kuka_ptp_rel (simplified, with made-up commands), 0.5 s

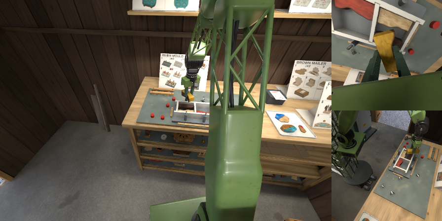R joints 7 28 115 1 37 -25, 733 -84 996, 0 1 -100, -30 95 1, 32. Torso joints 606. Base. Camera 23 182 1534, 73 -11 -67, -15 -99 0

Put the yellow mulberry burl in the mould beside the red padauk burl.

PTP_REL {A1 6.73, A2 -0.90, A3 2.10, A4 0.00, A5 -1.11, A6 -43.28}
GRIP(0.8)
